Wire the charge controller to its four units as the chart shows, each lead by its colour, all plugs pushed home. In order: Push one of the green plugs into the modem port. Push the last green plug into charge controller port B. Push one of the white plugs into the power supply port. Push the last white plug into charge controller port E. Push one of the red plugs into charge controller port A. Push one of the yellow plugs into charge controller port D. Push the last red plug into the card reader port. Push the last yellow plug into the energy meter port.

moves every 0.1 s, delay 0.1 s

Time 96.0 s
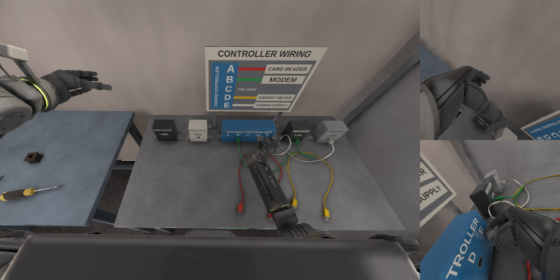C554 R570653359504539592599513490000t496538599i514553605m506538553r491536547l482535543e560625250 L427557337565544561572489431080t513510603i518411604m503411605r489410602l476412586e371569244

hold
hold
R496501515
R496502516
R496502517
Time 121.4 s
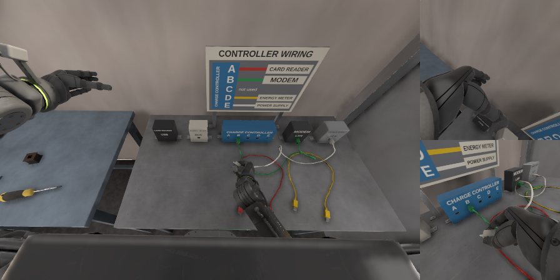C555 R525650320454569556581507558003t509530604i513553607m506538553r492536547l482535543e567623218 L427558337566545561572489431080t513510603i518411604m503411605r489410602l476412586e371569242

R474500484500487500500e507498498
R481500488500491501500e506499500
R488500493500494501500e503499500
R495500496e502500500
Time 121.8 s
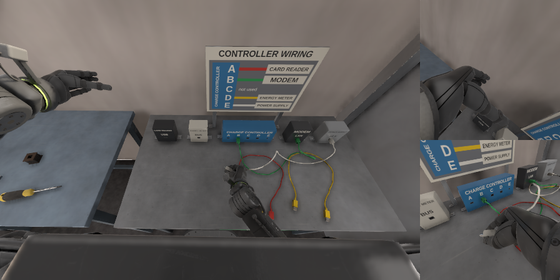C555 R517651315447569550574507567003t509530604i513553607m506538553r492536547l482535543e569623217 L427558337566545561572489431080t513510603i518411604m503411605r489410602l476412586e371569242

Re501500500
hold
hold
R491501495500506500500
R481503490500511500500e470504493
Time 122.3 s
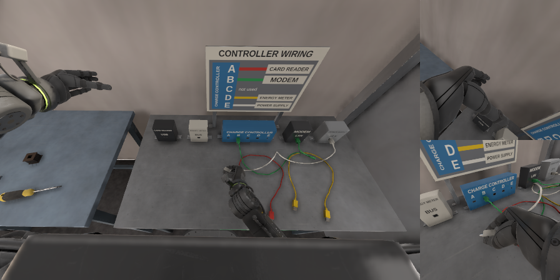C555 R516650315447569549573507568003t509530604i513553607m506538553r492536547l482535543e568623217 L427558337566545561572489431080t513510603i518411604m503411605r489410602l476412586e371569242

R474504487500515500500e463505495
R474503487501516500500e462503496
R478502489501515500500e464502496
R483502491500512500500
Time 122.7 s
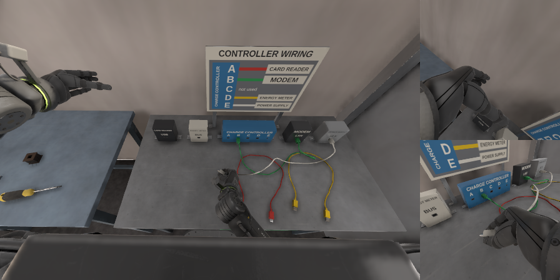C555 R509652312455569557583507556003t509530604i513553607m506538553r492536547l482535543e556624215 L427558337566545561572489431080t513510603i518411604m503411605r489410602l476412586e372569242

R489501494
hold
hold
hold
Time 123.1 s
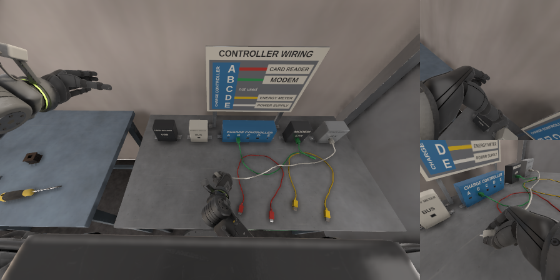C555 R505652310460569560587507549003t509530604i513553607m506538553r492536547l482535543e551624214 L427558337566545561572489431080t513510603i518411604m503411605r489410602l476412586e372569242

hold
R507498507501504501500t506526489i506468485m500500499
R513497517502509501500t506526488i506467484
R523496530503514502500
R530495539504518503500
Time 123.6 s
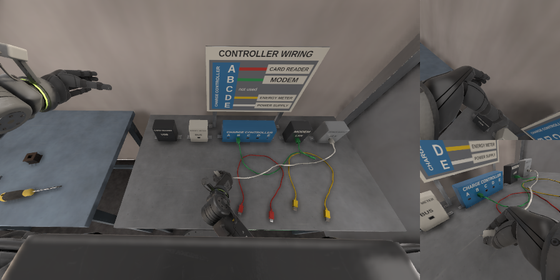C555 R508652314463568563589507544003t509530604i513553607m506538553r492536547l482535543e549625217 L427558337566545561572489431080t513510603i518411604m503411605r489410602l476412586e371569242

R538496541504521503500
R543496540505523503500e490504530
R548496535505523503500e499504530
R552497530505523503500e503503528
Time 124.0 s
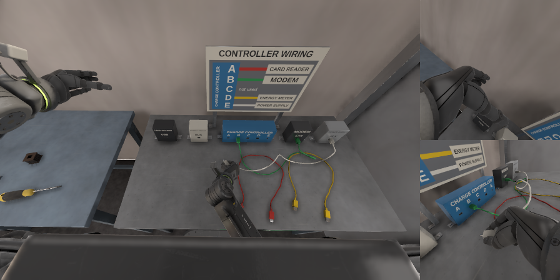C555 R520651327476564573597509523003t509530604i513552607m506538552r492536547l482535543e546626225 L427558337566545561572489431080t513510603i518411604m503411605r489410602l476412586e372569242

R556499525504523503500e503502522
R558500520504523503500e501501519
R558502517503523502500e500500519
R558502516502523501500e501500521
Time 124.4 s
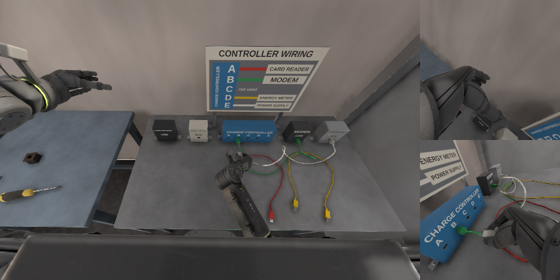C555 R538650335494560580599512499003t508530604i513552607m506538552r492536547l482535543e547627232 L427558336566545561572489431080t513510603i518411604m503411605r489410602l476412586e371569241

R559504515501519500500
R560505515500514500500
R560505517
R557506520
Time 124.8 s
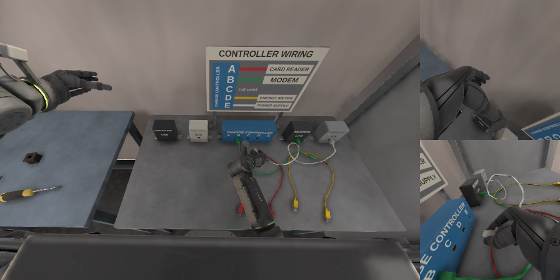C555 R558652341510559580597513479003t508530604i513552607m506538552r492536547l482535543e550627238 L427558336566545561572489431080t513510603i518411604m503411605r489410602l476412586e372569241

R544505525
R529505527e514497527
R515503525
R506501519
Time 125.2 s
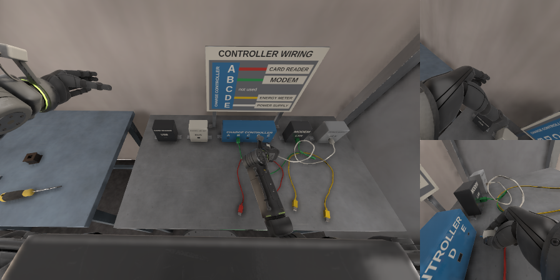C555 R571654349511559580597513477003t508530604i513552607m506538552r492536547l482535543e555626246 L427558336565545561572489431080t513510603i518411604m503411605r489410602l476412586e371569241

R501500511
hold
hold
hold
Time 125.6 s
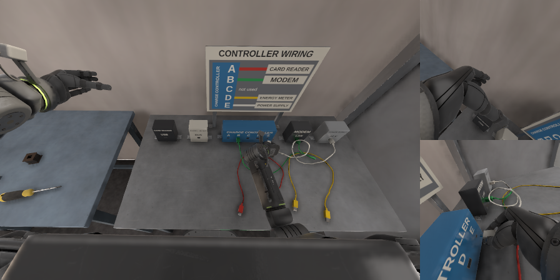C555 R572654353511559580597513477003t508530604i513552607m506538552r492536547l482535543e555626249 L427558336566545561572489431080t513510603i518411604m503411605r489410602l476412586e371569241

hold
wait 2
R501500500497500500500
R501500501494500499500
R501499502491500498500
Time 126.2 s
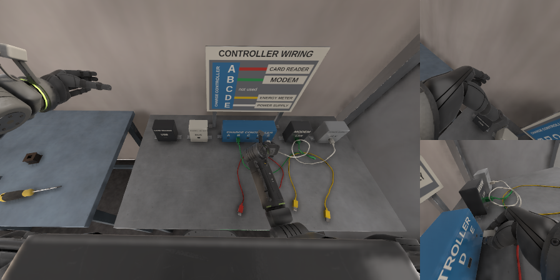C555 R572654353511561579597512477003t508530604i513552607m506538552r492536547l482535543e555625250 L427558336566545561572489431080t513510603i518411604m503411605r489410602l476412586e371569241

R501499503489501498500
R501499503491501498500
R501499502493501499500
R501499501
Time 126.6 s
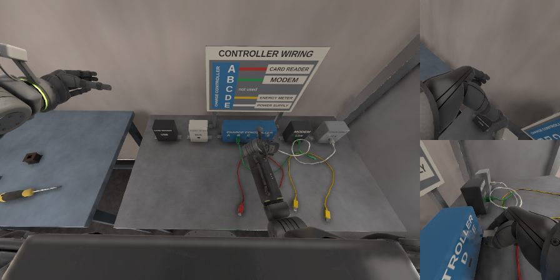C555 R572654354513568572597507475003t508530604i513552607m506538552r492536547l482535543e554625253 L427558336566545561572489431080t513510603i518411604m503411605r489410602l476412586e371569241

hold
hold
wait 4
R501499500503501496500
R500499501505502492500
